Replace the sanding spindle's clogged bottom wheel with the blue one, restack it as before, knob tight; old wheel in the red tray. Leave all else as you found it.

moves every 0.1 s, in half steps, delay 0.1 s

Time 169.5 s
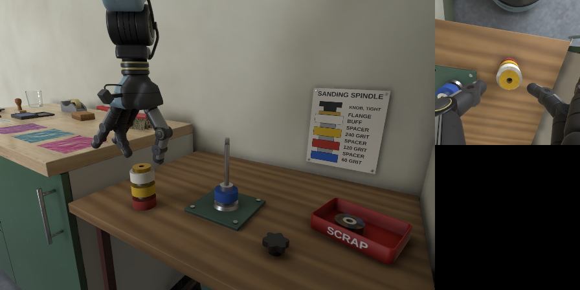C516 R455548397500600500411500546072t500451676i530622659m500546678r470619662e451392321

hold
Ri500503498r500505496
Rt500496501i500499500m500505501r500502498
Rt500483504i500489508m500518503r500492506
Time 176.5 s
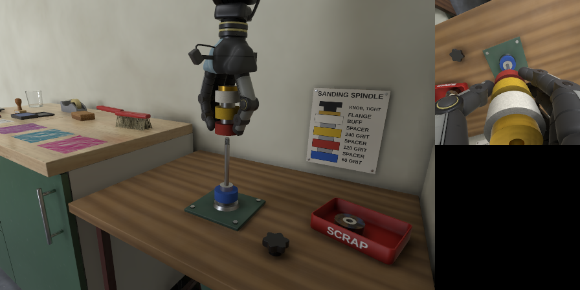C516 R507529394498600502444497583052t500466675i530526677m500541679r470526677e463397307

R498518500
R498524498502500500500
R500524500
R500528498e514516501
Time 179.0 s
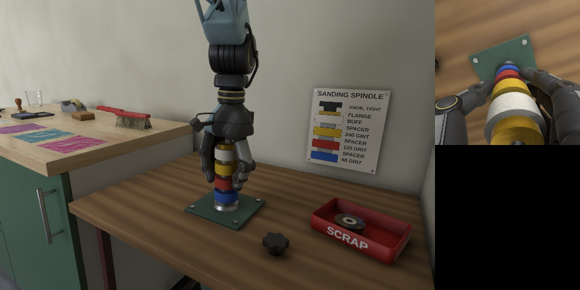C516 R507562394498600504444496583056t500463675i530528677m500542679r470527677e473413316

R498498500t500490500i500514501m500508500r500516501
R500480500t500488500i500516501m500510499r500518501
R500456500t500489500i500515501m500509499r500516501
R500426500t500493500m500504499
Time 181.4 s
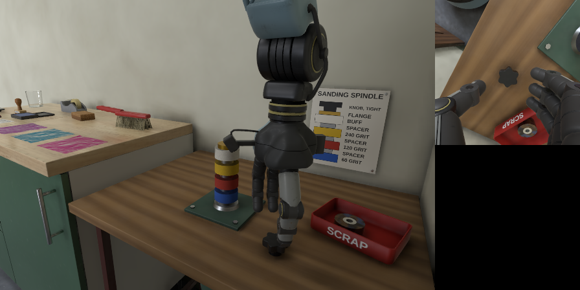C516 R528564353500600500501500600077t500449675i530548678m500549678r470548678e475407300

hold
R500502500t500502500i500498500m500498500r500498500
R500516500500504500500t500505500i500495500m500495500r500495500
R500532500500510500500
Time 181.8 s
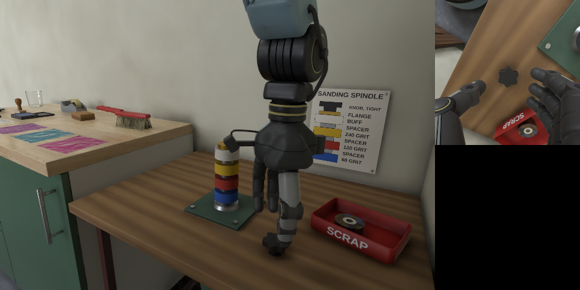C516 R528565353500600500503500600074t500450676i530546678m500548678r470547678e476408300

R500544500500510500500t500505500i500495500m500495500r500495500e517528511
R498548500t500505500i500495500m500495500r500495500
R498540500t500505500m500495500
R500530500t500505500i500498500m500498500r500498500
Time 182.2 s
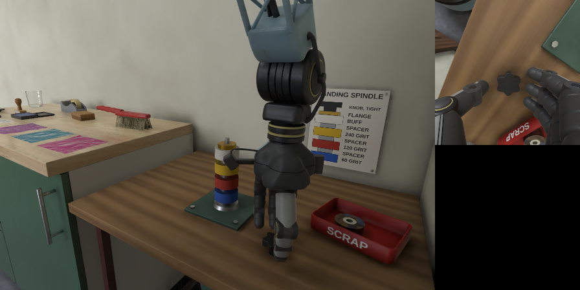C516 R528575353500600500508500600062t500456676i530541678m500542678r470541678e479414303

R500514500t500501500m500499500
Rt500502500i500499500m500499500r500499500
Rt500508499i500495500m500495500r500495500
Rt500502500i500499500m500499500r500499500
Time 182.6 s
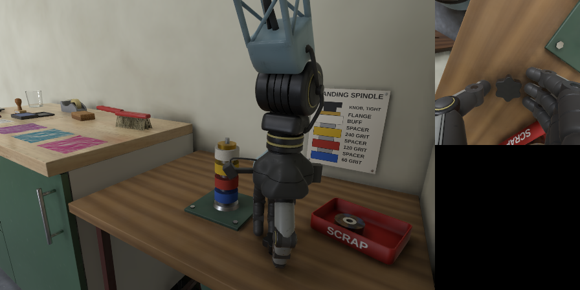C516 R528577353500600500508500600057t500459676i530539678m500540678r470540678e480415303

Ri500499500m500499500r500499500
Rt500501501i500497500m500497500r500497500
R502500500t500505500i500493500m500493500r500493500
Rt500509500i500490500m500490500r500490500
Rt500511500i500489500m500489500r500489500
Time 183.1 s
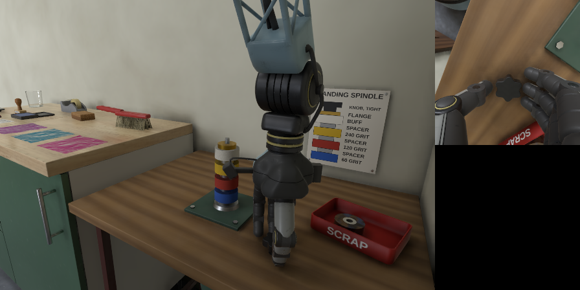C516 R528577353500600500508500600048t500463676i530534678m500534678r470534678e480415303

Rt500512500i500489500m500488500r500489500
Rt500501500i500501500m500499500r500501500
Rt500505498i500501499m500496498r500501499
Rt500510496i500500499m500493497r500500499
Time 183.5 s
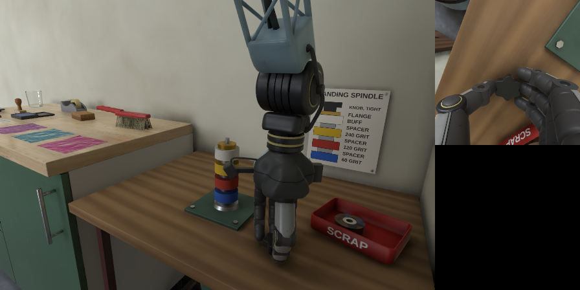C516 R528577353500600500508500600040t500468677i530526678m500531679r470526678e480415303

Rt500512495i500497498m500492497r500497498
R500496500t500513496i500494499m500488497r500494499
R500480500t500511497
R498460500t500509498i500497500m500485497r500497500
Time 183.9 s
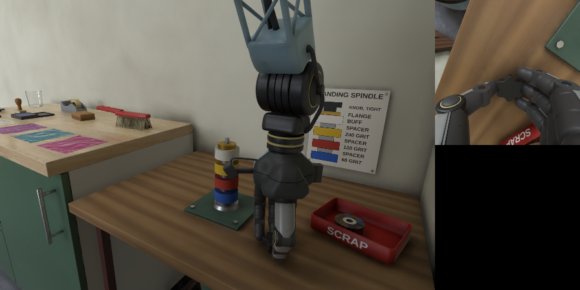C516 R528576353500600500508500600038t500472674i530523676m500533679r470523676e479414303

R496432506t500509498
R491410515i500499500m500484496r500499500
R484400529
R477404542
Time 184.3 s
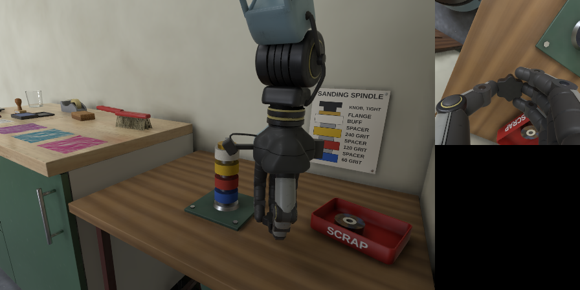C516 R527561355500600500508500600038t500472675i530521676m500533679r470521676e472404300

R470414556
R464424567
R461430571
R459432573
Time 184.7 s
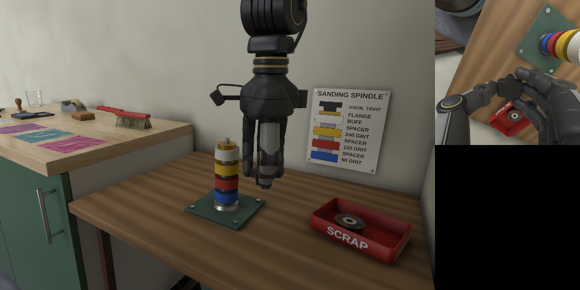C516 R521543368500600500508500600038t500472675i530520676m500533679r470521676e463395304

R459432575
R461432575
R461438573e473486522
R462446567e477490520
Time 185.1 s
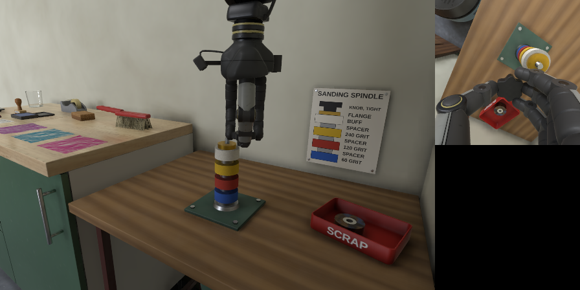C516 R512529383500600500508500600038t500472675i530520676m500533679r470521676e456391309

R470472554e488500523
R477500540
R489526521
R497534508
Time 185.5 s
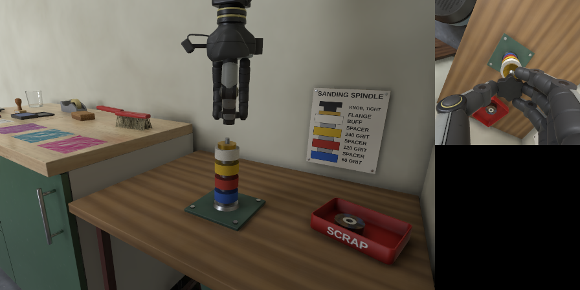C516 R506524394500600500508500600038t500472675i530520676m500533679r470521676e454392314

R500524502
R500508500
hold
hold
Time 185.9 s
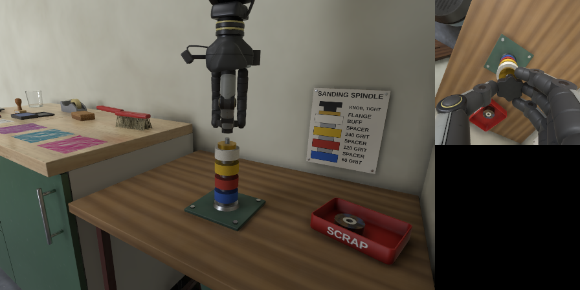C516 R506529395500600500508500600038t500472675i530520676m500533679r470521676e455393315

R500506496t500510498i500499500m500483496r500499500
R500512494502500502500
R502516496
R502514500
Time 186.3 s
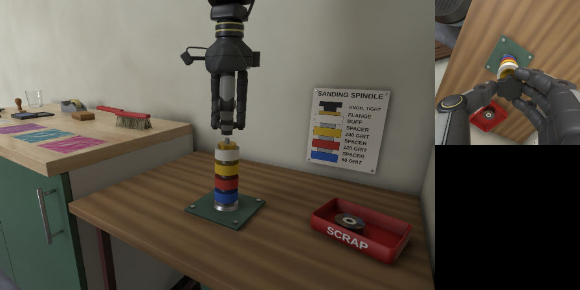C516 R506530394499600501508499600038t500472676i530520676m500533679r470520676e456394314

R500514502502500500500
R498510500502504500500
R500506498500526500500
R498502498500550500500
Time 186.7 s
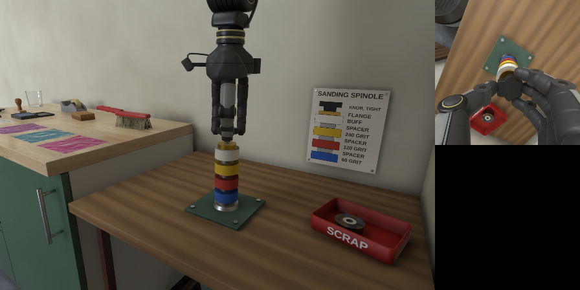C516 R506533394499600502511498599038t500472676i530519676m500533679r470520676e456394315

R496502498498572498500t500511497i500499500m500482496r500499500
R496502500498582500500
R496502500498576500500
R496502500500564500500
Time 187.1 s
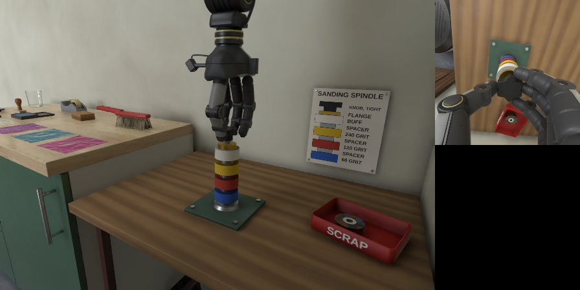C516 R506533394500600502559498581038t500472676i530519676m500533679r470519676e450392321

R498498500500538500500
R498494500
R500494500
hold
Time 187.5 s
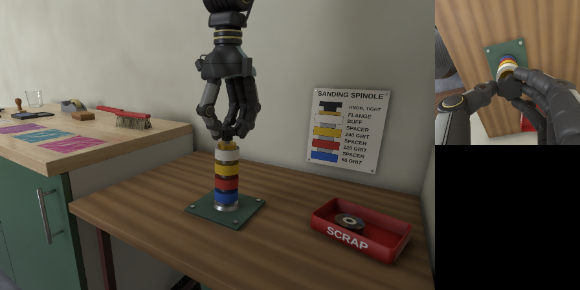C516 R505533394501600502576498565038t500472676i530519676m500533679r470519676e448391322

hold
R500496500498500500500t500506498m500491498
R502496502496500500500t500501500m500501500
R504498504t500499500i500501500r500501500
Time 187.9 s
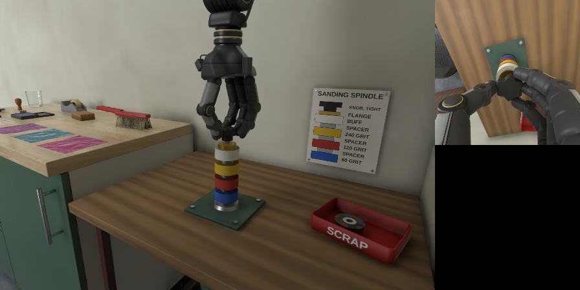C516 R506533394501600501576499565039t500471676i530519676m500534679r470519676e448392323

R507498508m500501500
R513502511t500500499i500502500m500501500r500502500
R515504517t500501499i500502500m500502500r500502500
R508504526500496500500t500500499i500506500m500505500r500506500
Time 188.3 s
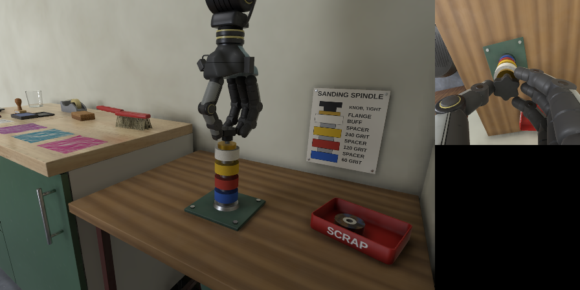C516 R507533396500600500576500565049t500463677i530520676m500535679r470521676e450394324

R499506538500492500500t500499498i500513501m500507499r500512501
R496506554500486500500t500499498i500516501m500509499r500516501
R502504562502482500500t500501498i500514501m500506499r500514501
R518502557502480500500t500504498m500502499r500509501
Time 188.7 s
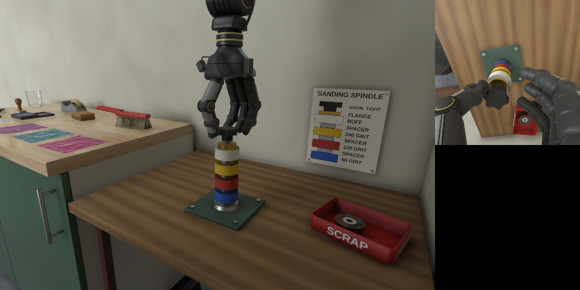C516 R506533406499600499570501572066t500454676i530535677m500543678r470535677e451398329

R533502544502478500500t500506499i500504501m500499500
R548502523500478498500t500506499m500498500e534534504
R554500500500478498500t500505499m500497500e536526492
R548502475502478500500t500502500m500497500e529512480
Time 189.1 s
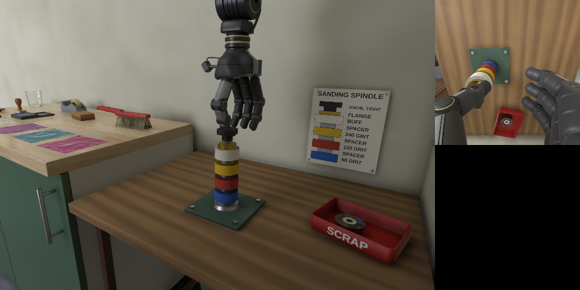C516 R514533412500600499558501581057t500462674i530539678m500542678r470539678e457405331

R535504459502478500500e522500470
R515502449500478500500t500497501
R494502446500478500500t500494501
R469502454500480500500t500493502
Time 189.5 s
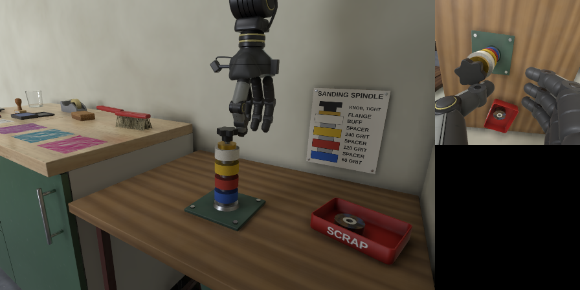C516 R519533403500600500545500589053t500464674i530539678m500540678r470539678e460403325

R450502465500480500500t500492502
R435502488500480500500t500493502
R427502511500480502500t500495501
R434502533500480502500
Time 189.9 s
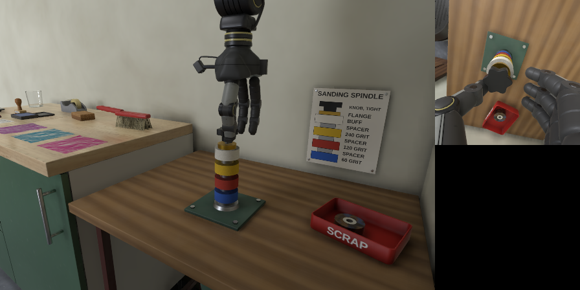C516 R507534399500600500531500595064t500453677i530539678m500540678r470539678e455397321

R451502547500480500500t500503500
R474502554500480500500t500505499
R496500556500480500500t500507499
R521500547500480502500t500508499
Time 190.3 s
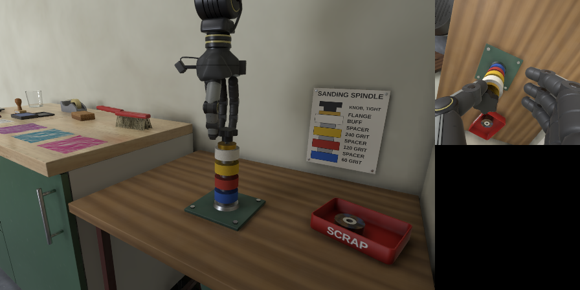C516 R500534409500600499517501599064t500452676i530539678m500540678r470539678e454399327

R540502533502478500500t500509499
R553502510502478500500
R553502490500478500500
R544502469500478500500
